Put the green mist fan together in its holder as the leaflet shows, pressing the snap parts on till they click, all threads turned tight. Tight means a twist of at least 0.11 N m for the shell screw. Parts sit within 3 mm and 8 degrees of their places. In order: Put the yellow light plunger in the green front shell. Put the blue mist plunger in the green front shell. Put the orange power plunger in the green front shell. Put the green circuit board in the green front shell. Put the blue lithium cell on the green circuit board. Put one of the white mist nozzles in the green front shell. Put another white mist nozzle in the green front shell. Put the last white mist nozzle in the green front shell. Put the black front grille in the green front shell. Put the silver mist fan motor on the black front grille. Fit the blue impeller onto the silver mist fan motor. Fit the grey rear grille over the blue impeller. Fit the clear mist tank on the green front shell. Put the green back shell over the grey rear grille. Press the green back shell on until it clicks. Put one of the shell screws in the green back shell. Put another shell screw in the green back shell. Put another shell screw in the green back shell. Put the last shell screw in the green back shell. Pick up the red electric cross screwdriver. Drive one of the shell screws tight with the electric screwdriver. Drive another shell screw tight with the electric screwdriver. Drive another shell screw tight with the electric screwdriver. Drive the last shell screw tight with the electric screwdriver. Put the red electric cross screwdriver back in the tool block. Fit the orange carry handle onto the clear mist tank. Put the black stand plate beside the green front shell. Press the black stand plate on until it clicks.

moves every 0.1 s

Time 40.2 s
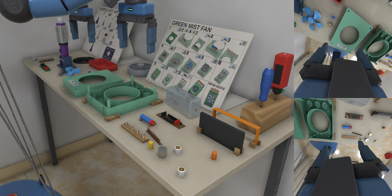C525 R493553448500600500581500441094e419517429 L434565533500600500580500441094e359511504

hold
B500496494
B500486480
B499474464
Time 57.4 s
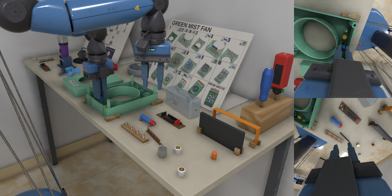C525 R505576429499600500599501487030e432517398 L459602469500600500421500439013e385514478

L501514500
L500515500
L499513500500501500500
L500508500
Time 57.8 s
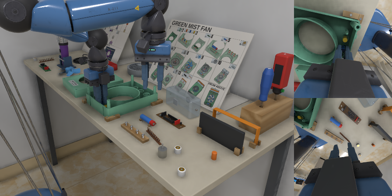C525 R505576429499600500599501487030e432517398 L459608469500600500420500439013e389513477

L500502500500500500500
hold
hold
L499501500500500501510
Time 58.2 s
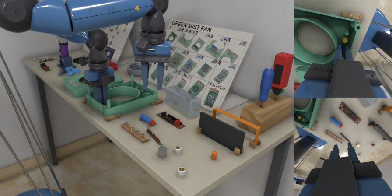C525 R505576429499600500599501487030e432517398 L460609469500600500420500439013e389513477

L499501500500500501503
R504498496500502500500 L499498500500500500500
R512495490500507500500 L499491500
R521491483500511500500 L500484500
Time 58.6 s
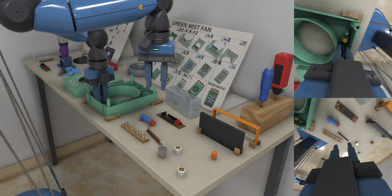C525 R509574426499600500598501480030e433517398 L459606470500600500420500439016e388513477

R528488477500514500500 L501481500
R532487473500516500500 L498480502500498500500
R533487472500517500500 L494478507500494500500
R533489472499517500500 L488475515500489500500
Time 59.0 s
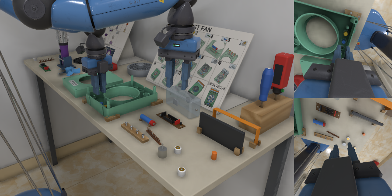C525 R523569414499600501590501456030e443516399 L458596472500600500425500434016e383515478

R533491472499517499500 L481473524500485500500
R532496473499517499500 L475474531500483500540
R531504474500516500500 L472477534500483501540
R529513476500515500500 L471481536501483501540
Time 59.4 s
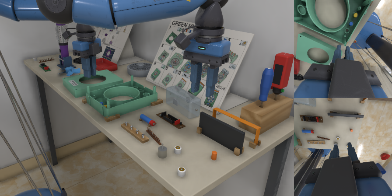C525 R537569402499600501576501435030e457513398 L447585485500600500443500418016e369517481

R527521478499516500500 L471484537501482501540
R521524483499514499500 L470486537500482500540
R513522489500511499500 L469487538500483500540
R506515495500507499500 L470487537501483501538
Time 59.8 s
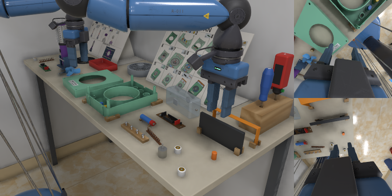C525 R545579396499600501562501422030e466509396 L434579502500600500467500406069e358517480

R502506498 L472487535501484501500
L477490528501487500500
R500500500500500500500 L485497518500490500500
L493501509500494501500
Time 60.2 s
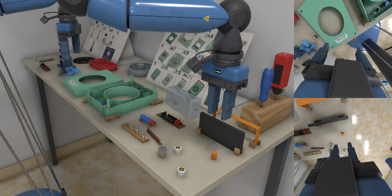C525 R546580395500600500561500421030e467509396 L425576512500600499484499401088e354517477

R500500500
hold
hold
hold
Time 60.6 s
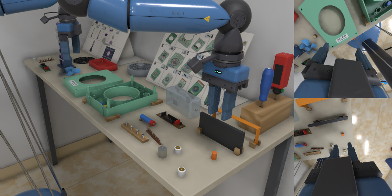C525 R546580395500600500561501421030e467509396 L425576512499600500485500401088e354517477

R500501500 L499502500
R500508500e500508500 L500508500e499508500
R500516500e500517500 L500516500e499517500
R500523500e500521500 L500522500e499521500
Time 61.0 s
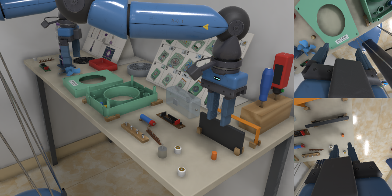C525 R546585395500600500561501421030e467512396 L425581512499600500485500401088e354521477

R500526500e501520500 L500525500e499520500
R500522500e500520500 L500522500e499520500
R500519500e500520500 L500520500e499520500
R500518500e500520500 L500519500e499520500
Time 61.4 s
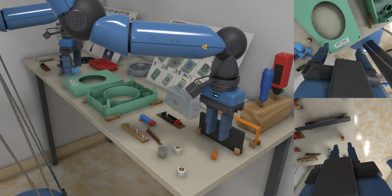C525 R546595396500600500561501421030e467521396 L425592512499600500485500401088e354530477

R500518500e499520500 L500518500e499520500
R500513500e498521500 L500513500e499520500
R500506500
hold
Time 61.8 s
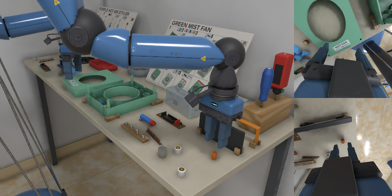C525 R546600396500600500561501421030e467529396 L425596512499600500485500401088e354537477

hold
hold
R499500500
R500502500
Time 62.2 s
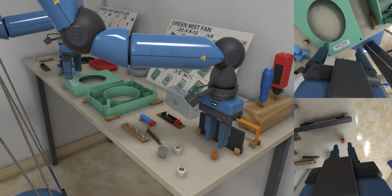C525 R546600396500600500561501421030e467529396 L425596512499600500485500401088e354537477

R500509501
R500517501
R500520501
R500519501
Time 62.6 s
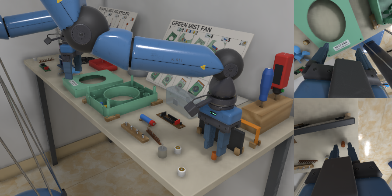C525 R546607396499600500561501421030e469528396 L425596512499600500485500401088e354537477

R500512500
R500505500
R500502500
R500501500499500500500
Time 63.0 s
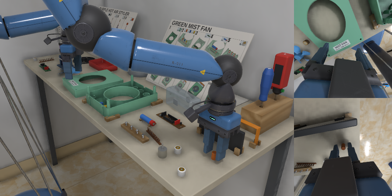C525 R546610396500600500561500421030e470527396 L425596512499600500485500401088e354537477

hold
R500499500500500500477
hold
hold
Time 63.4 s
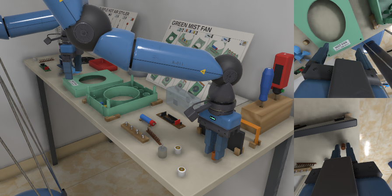C525 R546610396500600500561500421015e470527396 L425596512499600500485500401088e354537477

hold
hold
hold
L498500502500499500500
R500496500 L491501511500495500500
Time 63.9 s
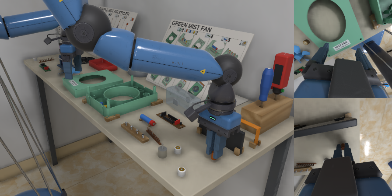C525 R546610396500600500561500421013e470527396 L425596513499600500486500401088e354537477

R499491501 L482502522500491500500
R493489505500497500500 L473503532500487500500
R486489512500493500500 L467503539501484500500
R476490521500488500500 L464504541501483500500
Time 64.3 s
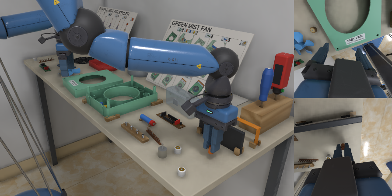C525 R543606398500600500565500424013e465529397 L414597526500600500505500400088e353537474

R468491529500484500500 L463504541500483500500
R463492533500482500500 L463504541501483500500
R461492534500481500500 L463504541501483500500
R461492535500481501500 L463505540501483501500
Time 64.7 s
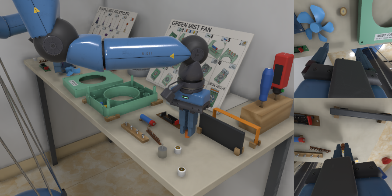C525 R527602412501600499583499444013e448535400 L397599544501600499530499405088e357537475

R462492535501481501500 L463505540501483501500
R462490535501481501500 L464504541501483500500
R461489535500481501500 L466503543501483500500
R462487535500481500500 L467503545500488501500
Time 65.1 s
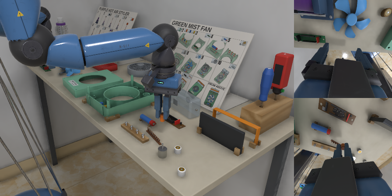C525 R510597428500600499595500470013e436537399 L382601562501600500554499416088e362537484

R463486535501481500500 L468503545500493501500
R462487535501481501500 L470504544
R462488535500481501500 L473505542
R462491535500481501500 L480507532
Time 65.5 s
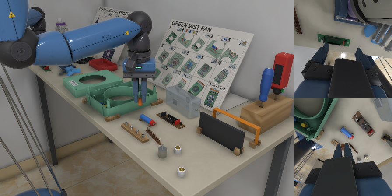C525 R494591443501600499600499499013e429537397 L368604581501600499559499419088e362535502

R461494535501481501500 L488507521
R461499534501481501500 L495504510
R460503534500481501500 L499501503
R460507534501481501500
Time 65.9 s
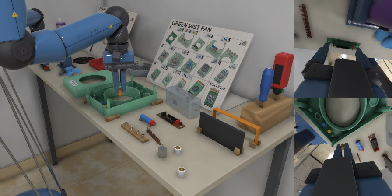C525 R476590458500600499596500527013e427537395 L365606586500600500559500419088e362533508

R461509534501481501500
R461512533501481501500
R464514530501482500500
R473514523500486500500
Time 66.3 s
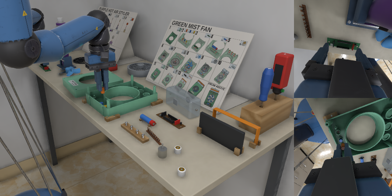C525 R459595472500600500585500553013e429537398 L365606586500600500559500419088e362533508

R482513515500491501500
R491512507501495501500
R498511502
R500506500
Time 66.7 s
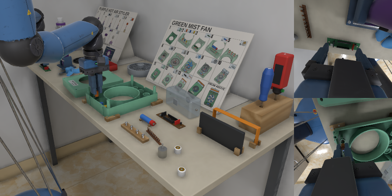C525 R455601476500600500579500561013e429537400 L365606586500600500559500419088e362533508

R500502500
hold
hold
R500502499
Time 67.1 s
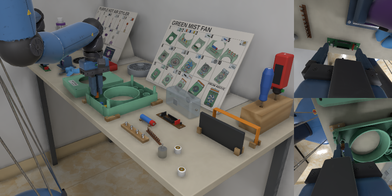C525 R455601476500600500579500561013e429537400 L365606586500600500559500419088e362533508

R500504499
R500509499
R500514500
R500515500
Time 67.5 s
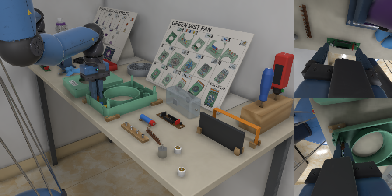C525 R455606476500600500579500561013e429537400 L365606586500600500559500419088e362533508

R500513500
R500507500
R500502500
hold
hold
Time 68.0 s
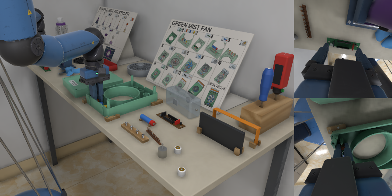C525 R455609476500600500579500561013e430537401 L365606586500600500559500419088e362533508

L502508500
L503515500
L502512500
L500505500
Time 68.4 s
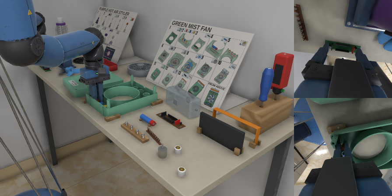C525 R455609476500600500579500561013e430537401 L366610586500600500559500419088e362533509

L500501500
hold
R500501500500500500510 L500500500500500500472
R500501500500500500503 L500500500
hold
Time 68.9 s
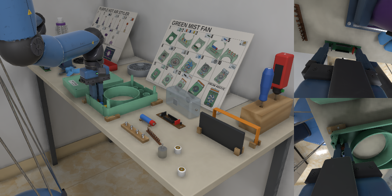C525 R455609476500600500579500561018e430537401 L366611586500600500559500419088e362533509

hold
hold
hold
R499498500
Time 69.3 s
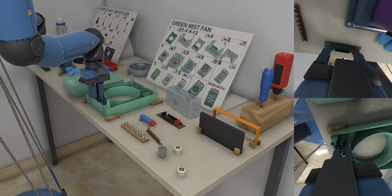C525 R455609476500600500579500561016e430537401 L366611586500600500559500419071e362533509

R500492500 L500495500
R500486500 L501491499
R500483500 L504488493
R501482499 L509487485
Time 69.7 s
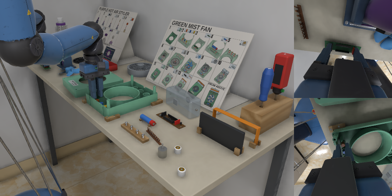C525 R455603476500600500579500561016e429537400 L367607584500600500559500419071e362533507

R505482496 L517486474
R511483493 L523484464
R522483487 L526484458
R532483481499500500518 L528486457500500500500
